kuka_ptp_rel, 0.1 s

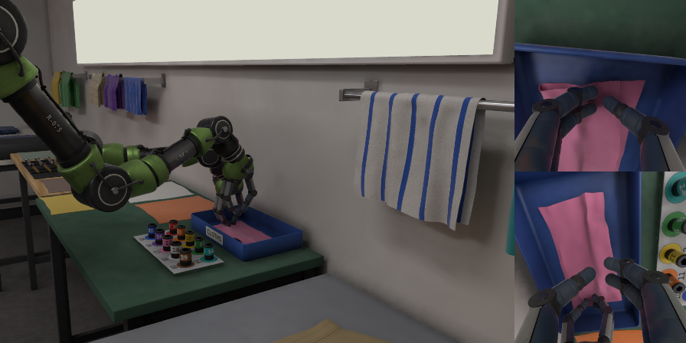R joints -15 28 84 -11 -73 -164, 676 -89 101, 0 0 -100, -100 4 0, 10, tips 0 -14 145, 12 13 147, -12 13 146. L joints -18 35 58 -14 -56 -157, 716 34 23, 0 0 -100, 100 0 0, 6, tips 0 12 145, 12 -11 146, -12 -11 146. Torso joints 647. Base. Camera 28 -1207 487, 52 83 -21, 85 -53 0

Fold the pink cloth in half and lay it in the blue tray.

L: PTP_REL {A1 0.06, A2 0.42, A3 -0.77, A4 -0.01, A5 0.34, A6 0.03}
L: GRIP(6.4)
